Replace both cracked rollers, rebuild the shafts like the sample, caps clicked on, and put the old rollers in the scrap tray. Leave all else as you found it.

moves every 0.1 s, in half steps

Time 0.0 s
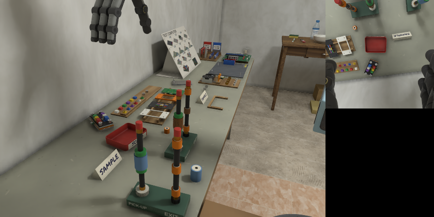C525 R476527429501600500443501418152t500408676i530590678m500590678r470590678e586420424

hold
Ri500503499r500503499
Ri500513494r500513494
Ri500520490r500520490
Ri500528482r500528482
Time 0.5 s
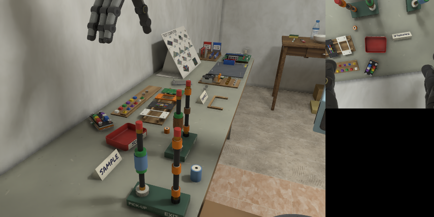C525 R476527429501600500443501418152t500408676i530605671m500590678r470605671e586420424

Ri500522485r500522485
Ri500515489r500515489
Ri500507494r500507494
hold
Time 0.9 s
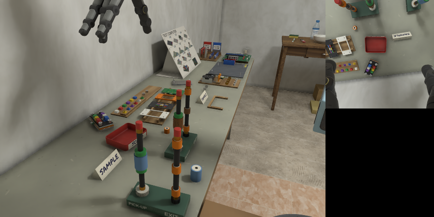C525 R476527429501600500443501418152t500407676i530623659m500590678r470623659e586420424

hold
R503500500500504500500t500504500m500497500
R507502498500510500500t500507500m500493500
R511506497500518500500t500510500m500490500
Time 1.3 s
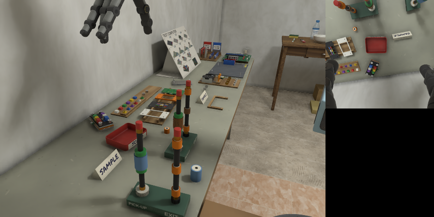C525 R477527429501600500440501420149t500413676i530621660m500585679r470621660e586420423

R517510494499526501500t500511500m500490500
R520512494499534501500t500510499m500490499
R523512494499538501500t500508499m500490499
R523512491500538500500t500506499m500489499
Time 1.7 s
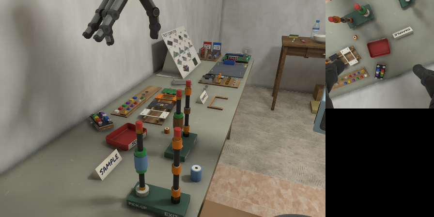C525 R481530427500600500422500437124t500424676i530621660m500571678r470621660e589418421

R523512491500538500500t500506500m500489500
R523512491499538501500t500507500m500489500
R524514493499538501500t500508500m500489500
R523512494499538501500t500508500m500489500
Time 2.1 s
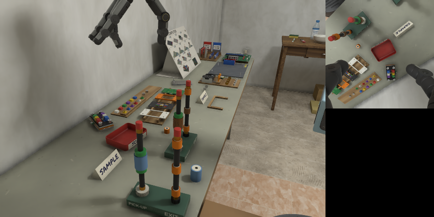C525 R486533426499600500408499460104t500431676i530621660m500558678r470621660e592416418

R523512491500538500500t500509500m500489500
R523512491499538501500t500509500m500488500
R524514493499538501500t500509500m500488500
R523512494499536501500t500509500m500488500
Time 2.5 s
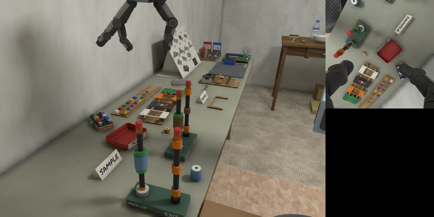C525 R490535424498600499401498486081t500441676i530621660m500544678r470621660e595415416

R523512494500536500500t500509500m500488500
R523514494500538500500t500509500m500488500
R523512491500538500500t500509500m500488500
R524512490501538501500t500510500m500489500
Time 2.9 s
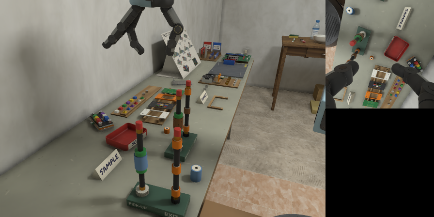C525 R495538423497600500401497513057t500450676i530621660m500530678r470621660e598413413

R523512491501538501500t500511500m500495500
R524514493500538500500t500512500m500496500
R523512494500538500500t500512500m500496500
R523512494501538501500t500512500
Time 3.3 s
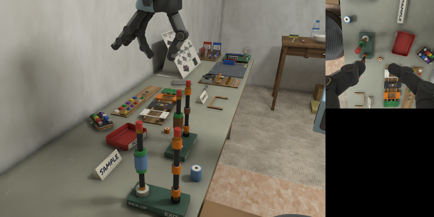C525 R499540421497600502408496539038t500463676i530621660m500524678r470621660e601412411

R523512491501538501500t500512499
R524512493500538500500t500505499i500503497m500492498r500503497
R523512491499538501500t500518494i500500499m500472489r500500499
R523514491501538501500t500502500i500504496m500501500r500504496
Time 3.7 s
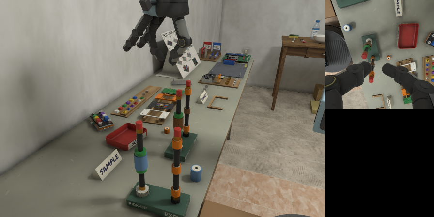C525 R504543419496600503422495563009t500476674i530618662m500508673r470618662e603411408

R523512491501538501500t500501500m500504501
R523512491500536500500t500497503i500503497m500516506r500503497
R523512494500538500500i500503497r500503497
R523514494500536500500t500500501
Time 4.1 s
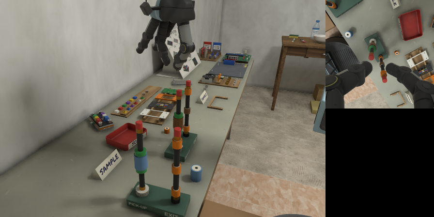C525 R509546418497600505442495581024t500474676i530617664m500522678r470617664e605410406

R520512491501534501500i500507493r500504497
R517510494501528501500
R513506496500520500500
R507502498500510500500r500505496
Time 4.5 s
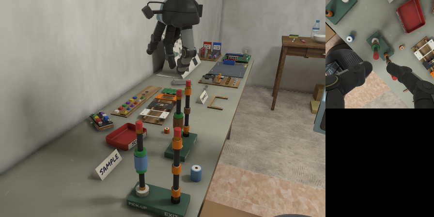C525 R511547417497600505457494590025t500474676i530619662m500523678r470620661e607409405

R503500500500504500500r500505496
hold
R500500500
Rr500502498
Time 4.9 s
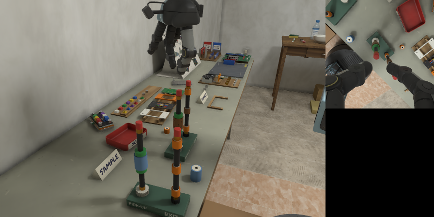C525 R512547417497600506458494590025t500474676i530619662m500523678r470623659e607409405

R500504500
R503518500
R506536500
R507556498
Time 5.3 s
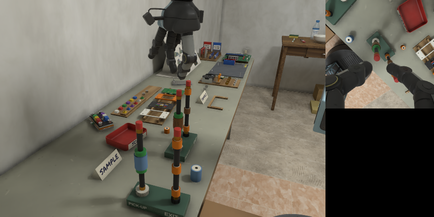C525 R512552417497600506458494590025t500474676i530619662m500523678r470623659e605410405

R508566500r500503497
R508566500
R508560500
R504542499
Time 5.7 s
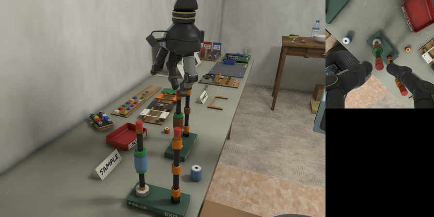C525 R514565417498600506458494590025t500474676i530619662m500523678r470622659e598413406

R503526500
R500510500
hold
R500500500
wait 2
R500500503t500502500m500497500r500502498
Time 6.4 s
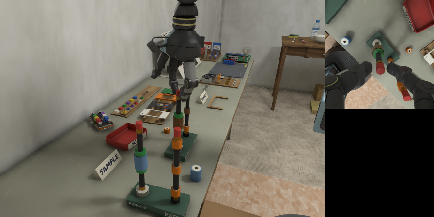C525 R514567417497600506458494590025t500474676i530619662m500523678r470622659e595414406

Rt500505500m500494500
Rt500505500
Rt500505500m500494500
Rt500505500m500494500
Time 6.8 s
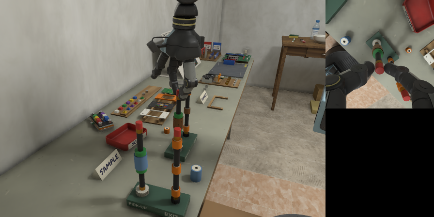C525 R514568417497600506458494590014t500479676i530619662m500517679r470621660e595414406

Rt500505500m500499500
Rt500503499m500493498
Rt500511495i500503498m500480491r500500499
Rt500519491i500499501m500468484r500496503
Rt500522490i500495504m500465481r500493505
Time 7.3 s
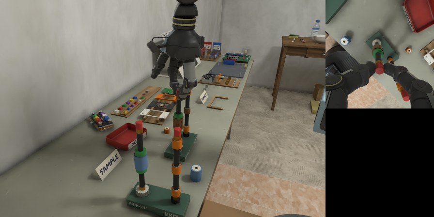C525 R514568417497600506458494590010t500482675i530619662m500515678r470616665e595414406

R500498500t500522490i500492506r500494505
Ri500492506r500496503
Rt500517493i500493505m500473487r500498501
Rt500511496i500492505m500481492r500496502
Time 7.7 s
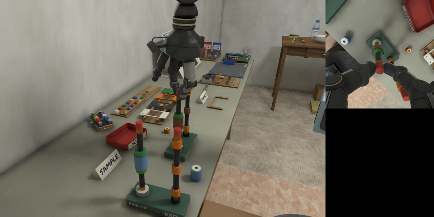C525 R514568417497600506458494590009t500482675i530610669m500515678r470609670e595414406

Rt500509496m500483493
Rr500495503
Rt500510496i500496502r500494503
R500498500i500496502r500494503
Ri500496502
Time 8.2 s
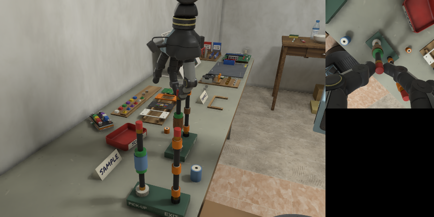C525 R514567417497600506458494590010t500481676i530602673m500515678r470600674e595414406

Ri500496502r500496502
Ri500496502r500496502
hold
R500494500
R500482500i500497501r500498501
R500470500
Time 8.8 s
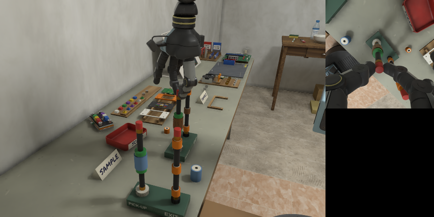C525 R514566417498600506458494590011t500481676i530597676m500515679r470596676e596414406

R500470500t500513495m500480491
Rt500515494i500499500m500477489
Rt500510496m500484492
Rt500504498i500503499m500489495r500502498
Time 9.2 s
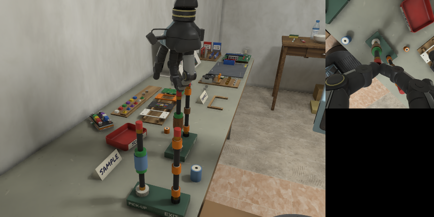C525 R514563417497600506458493590000t500489673i530595676m500507675r470596676e599412406

Rt500501500i500507496m500495498r500507496
Rt500497503i500529481m500506503r500529481
Rt500499503
Rt500501502
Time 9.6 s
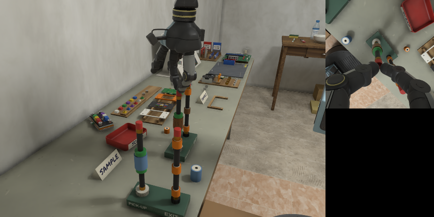C525 R514563417497600506458494590001t500487675i530621660m500512678r470621660e599412406

Rt500493501m500506501
Rt500487500m500509500r500502498
Rt500483500m500510500
R500502500t500488500
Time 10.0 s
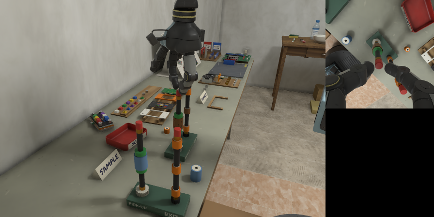C525 R514563417497600506458494590022t500475676i530624657m500521678r470624657e598412406

Rt500496500
Rt500501500
hold
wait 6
R501510499
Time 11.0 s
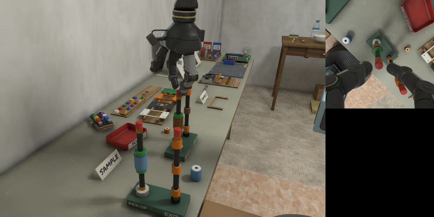C525 R514563417497600506458494590025t500474676i530624657m500523678r470625657e598412406

R503520497
R501522499
R500516500
R500508500
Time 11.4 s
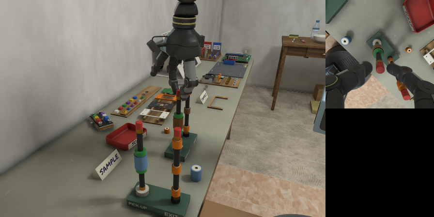C525 R514567417497600506458494590025t500475676i530624657m500523678r470625657e596414406

hold
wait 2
R500500503t500503500m500496500
Rt500504500m500495500
Rt500504500m500495500
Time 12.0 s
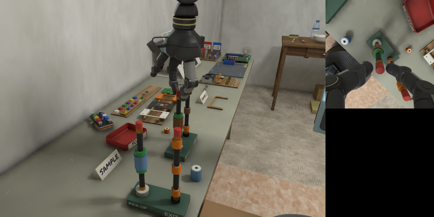C525 R514567417497600506458494590021t500476676i530624657m500520678r470625657e595414406

Rt500504500m500495500
Rt500504500m500495500
Rt500504500m500494500
Rt500504500m500500499
Rt500504498i500499501m500491496r500499501
Rt500514494i500494505m500475488r500494505
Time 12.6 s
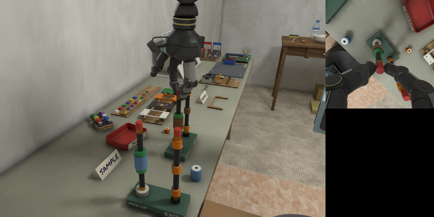C525 R514567417497600506458494590012t500481676i530624657m500516678r470624657e595414406

Rt500523488i500493506m500462479r500493506
Rt500525488i500492506m500460477r500492506
Ri500492506r500492506
Ri500492506r500492506
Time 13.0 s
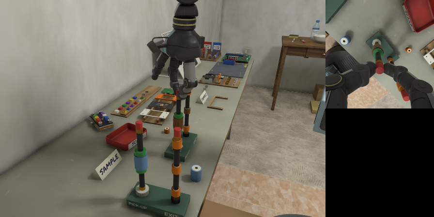C525 R514568417497600506458494590009t500483675i530614665m500514678r470615665e595414406

R499498499i500492505r500492505
R499496499i500492505r500492505
R499482499i500492505r500492505
R499470499i500492505r500492505
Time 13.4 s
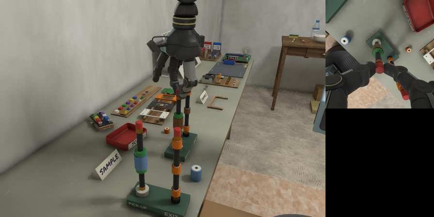C525 R514566417498600506458494590008t500483675i530605671m500514678r470605671e596414406

R499470499i500492505r500492505
Ri500493504r500493504
Rt500518492i500495502m500474486
Rt500520490m500471482r500498501
